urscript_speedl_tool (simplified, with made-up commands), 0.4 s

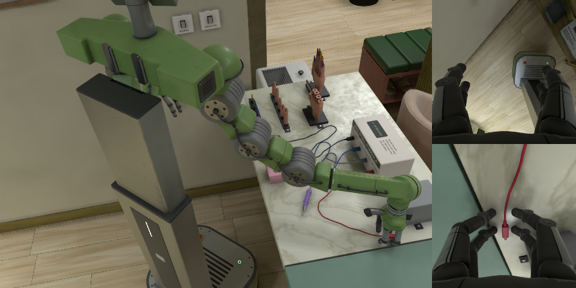R 443 1212 738, -2 100 1, 12 0 99, 26, tips 18 -21 147, 18 21 147, -18 21 146, -18 -21 146. L -358 1124 1420, 0 100 0, 80 0 -60, 126, tips 18 74 147, 18 -74 147, -18 -74 147, -18 74 147. Base. Camera 1227, -8 70 71, 99 11 0

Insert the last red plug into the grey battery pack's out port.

right: speedl(in_tool([0.000, 0.000, 0.000, 0.00, 0.00, 0.00]), a=5)
right: rq_move(230)
right: set_thumb([0.000, 0.019, 0.001])
right: set_index([0.000, -0.015, 0.000])
right: set_middle([0.000, -0.013, 0.000])
right: set_ring([0.000, 0.012, 0.000])
left: speedl(in_tool([0.000, 0.000, 0.000, 0.00, 0.00, 0.00]), a=5)
left: rq_move(0)
left: set_thumb([0.000, 0.000, 0.000])
left: set_index([0.000, 0.000, 0.000])
left: set_middle([0.000, 0.000, 0.000])
left: set_ring([0.000, 0.000, 0.000])
set_base([0.000, 0.000, 0.000])
